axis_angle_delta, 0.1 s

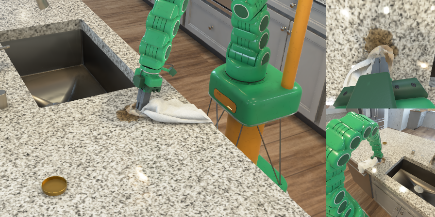R 611 144 940, 22 3 -97, 15 -99 0, 5. Camera 1271 1401 1856, -43 -72 -54, -88 48 5

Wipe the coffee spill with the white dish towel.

position: 0.1 -4.5 -0.6; rotation: -0.02 1.00 0.09 0.9; gripper: 0.6
